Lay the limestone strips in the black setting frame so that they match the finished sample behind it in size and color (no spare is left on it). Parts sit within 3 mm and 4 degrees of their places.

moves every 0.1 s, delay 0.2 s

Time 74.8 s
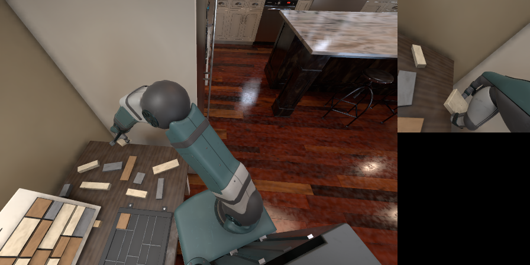C553 R398660361501600500418500557022t515521624i515572625m506545562e480551308

hold
B496500503
B488500508
B478500515
R501498498 B468499521
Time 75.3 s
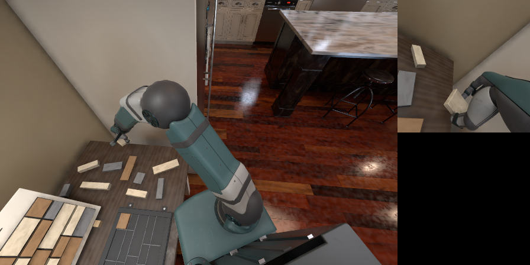C553 R398660361500600501418500557022t515521624i515572625m506545562e480551308

B460499526
R500499498 B453499530
B447498534
B440498539
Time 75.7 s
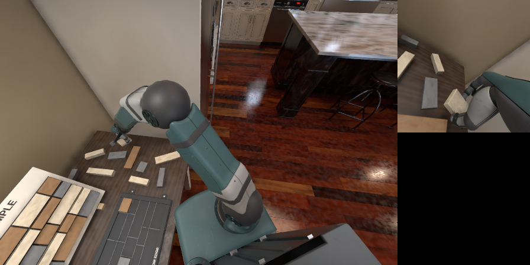C553 R399660361500600501418500557022t515521624i515572625m506545562e480551308

R501499499500500500500 B436498541
R501499500 B432497544
B429497547
B427497546
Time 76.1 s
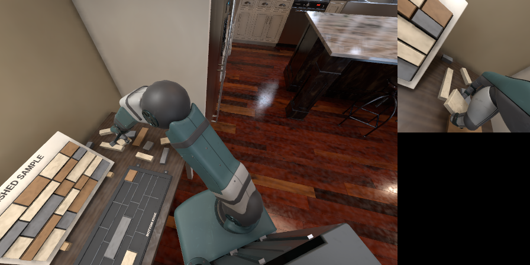C553 R398660361500600501418500557022t515521624i515572625m506545562e480551308

R501499499 B428497546
B429497546
B431497544
B435497541
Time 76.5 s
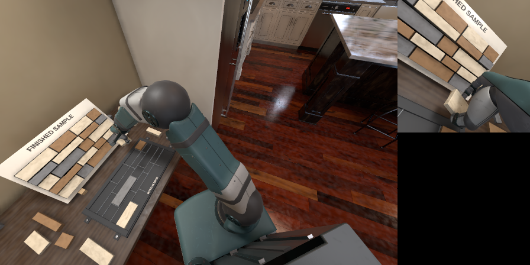C553 R398660361500600501418500557022t515521624i515572625m506545562e480551308

B440498538
B446498534
R500500501 B453498530
R500500501 B460499526
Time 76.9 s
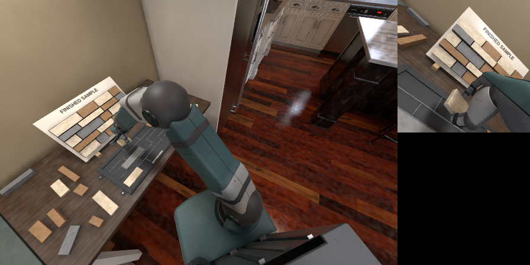C553 R398660361500600501418500557022t515521624i515572625m506545562e480551308

B468499519
B477499514
R500500501 B487499509
hold
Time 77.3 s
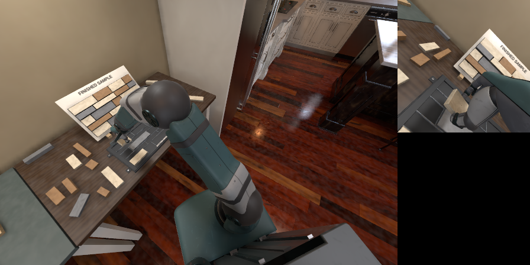C553 R398660361500600501418500557022t515521624i515572625m506545562e480551309

hold
hold
hold
hold
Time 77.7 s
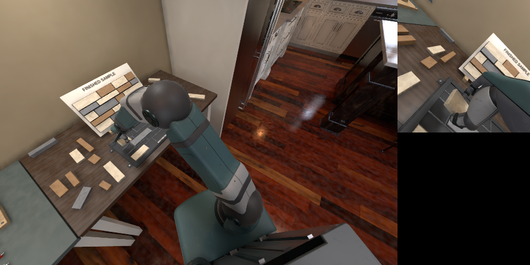C553 R399660361500600501418500557022t515521624i515572625m506545562e480551308

hold
R498512500 B500500500
R496523500
R495528500
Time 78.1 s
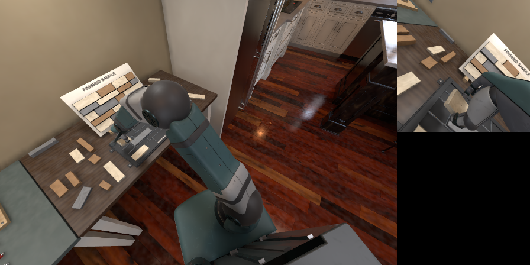C553 R399660361500600501418500557022t515521624i515572625m506545562e480551308

R495524500
R497514500
R499505500
hold
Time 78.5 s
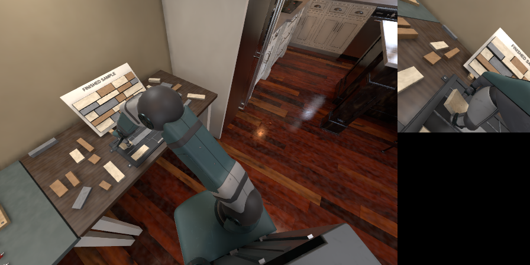C553 R397670361500600500418500557022t515521624i515572625m506545562e475557311

hold
R501505501
R501510501
R501512501
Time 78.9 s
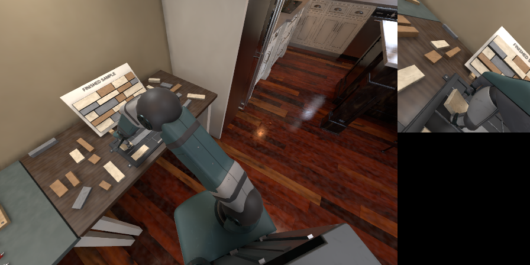C553 R396671361500600500418500557022t515521624i515572625m506545562e474558312

R501510500
R501509500
R500507500
R500505500
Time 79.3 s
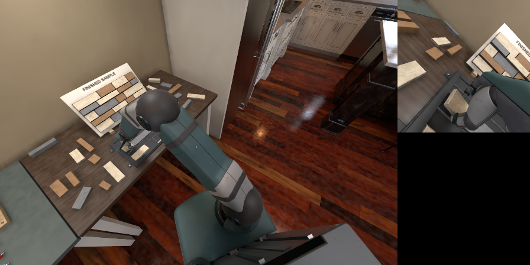C553 R397676361500600500418500557022t515521624i515572625m506545562e473560313

R500505500t501514497i502486497
Rt500505499i500495499
Rt500499500i500501500
R501501500t500497500i500503500
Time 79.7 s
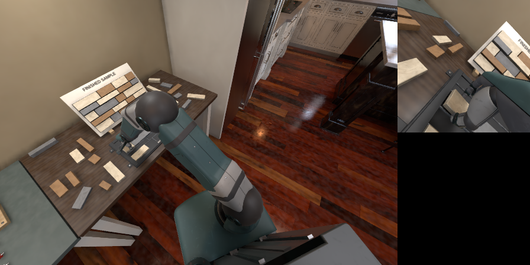C553 R397678362500600501418500557022t516521624i515572625m506545562e472562314

Rt500495500i500504500
Rt500494500i500506500m500499505
Rt500496500i500504500m500499506
Ri500502500m500500506
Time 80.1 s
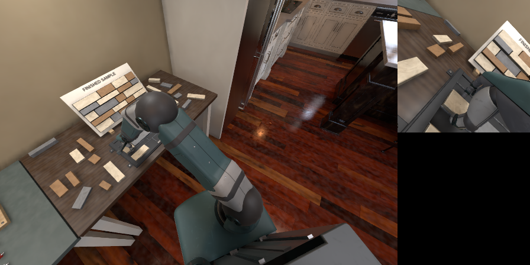C553 R397679362500600500418500557027t516518624i515576625m506545562e472562314

Rm500500506
Rm500500505
Rm500500504
Rm500500502
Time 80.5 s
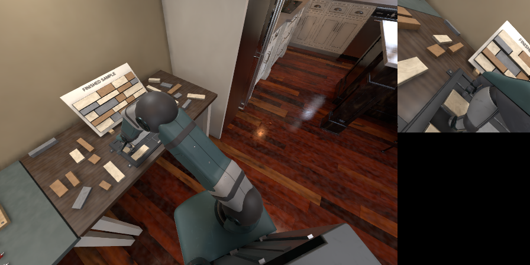C553 R397679362500600500418500557032t515514624i515580625m506544570e472562314

hold
R500498500
R500490500
R500480499t500499500i500501500
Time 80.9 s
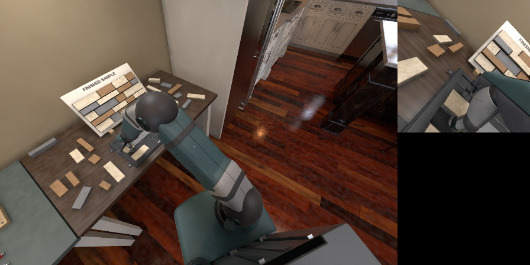C553 R397679362500600500418500557033t515514624i515580625m506544574e472562314

R498471495500499500500
R493468489500497499500
R485475476500494499500
R478486464500492500500
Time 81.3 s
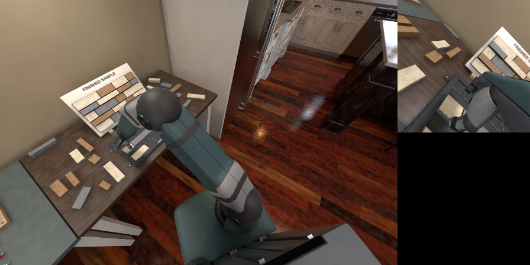C553 R396670360500600501417500556033t515513624i515580625m506544574e474558311

R474494455500490500500
R472498452501489500500
R471499451501488500500
R471500450501489500500
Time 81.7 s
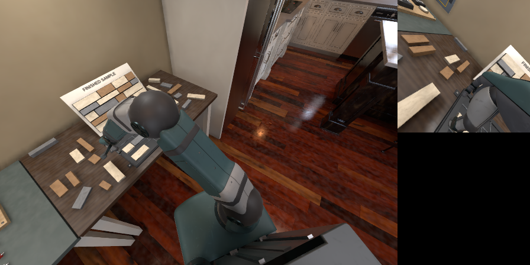C553 R387664345501600501411500545034t515513624i515580625m506544574e474554304

R471500450500489500500
R471500450500489499500
R471500450500489500500
R472499450501490500500
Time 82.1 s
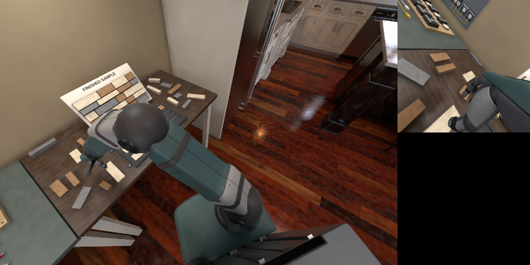C553 R375664325501600503405500530034t515513624i515580625m506544574e469556297

R473500451501490500500
R475500456501491500500
R482504468500494501500
R490506480500497501500
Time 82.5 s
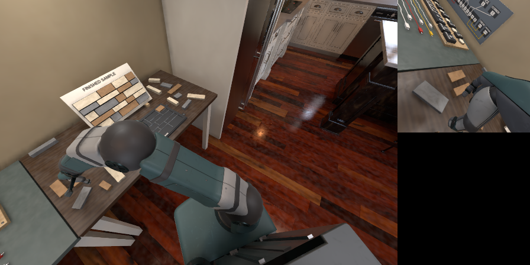C553 R363664306501600504401501515034t515513624i515580625m506544574e463560289

R496505490
R498502496500499500500
hold
hold
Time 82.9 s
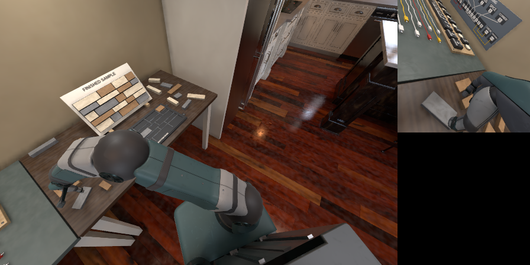C553 R359666298501600504401500511034t515513624i515580625m506544574e460563286

R501508498
R501517495
R500525494
R500527494499500501500
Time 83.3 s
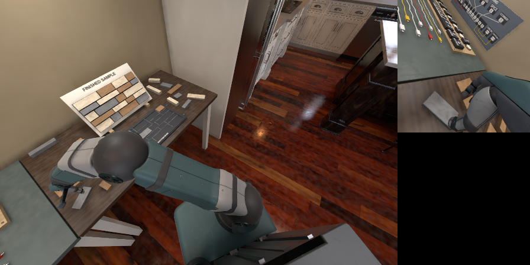C553 R359668298501600504401500510034t515513624i515580625m506544574e459563286

R500523495
R500517497
R500514499
R500511500
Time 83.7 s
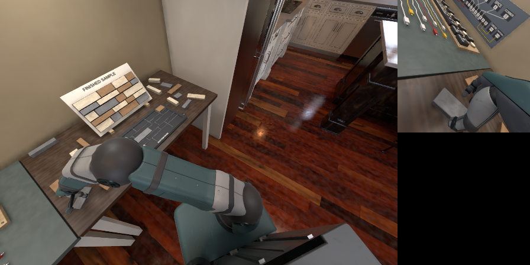C553 R359678295500600503401500510034t515513624i515580625m506544574e456569285

R500507500
hold
hold
Rt500505500i500495500
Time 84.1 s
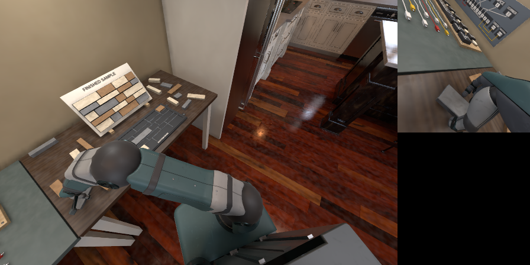C553 R359682295500600503401499510034t515513624i515580625m506544574e454571285

hold
Rt500505500i500495500
Rt500504500i500495500
Rt500504500i500495500
Rt499499500i500494500
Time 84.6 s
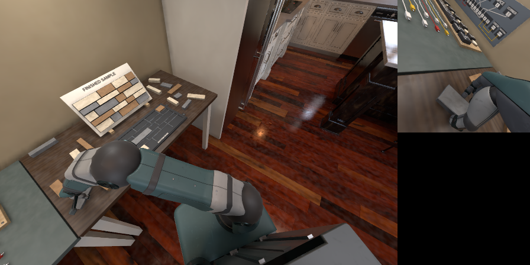C553 R359682295500600503401499510027t515518624i515576625m506544574e454571285

Rt500503499i501495499
Rt501511498i502489497m500500498
Rt501519496i502484496m500500497
Rt501519496m500500497
Rt501519496i501483496m500500497
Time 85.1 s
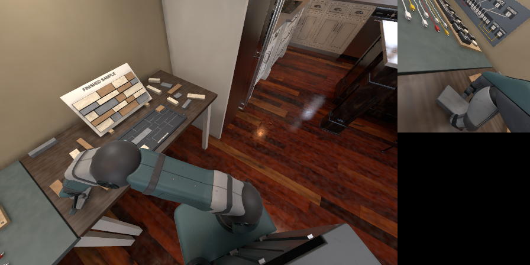C553 R359682295500600503401499510024t515519624i516571625m506544573e454571285

Ri502483496m500500497
Rm500500497
Rm500500497
hold
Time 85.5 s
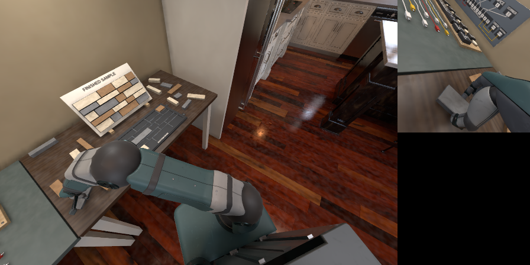C553 R359682295500600503401499510022t515520624i515571625m507544569e454571285

R500498500m500500497
R501489500
R502477501
R507464506501500500500m500501498
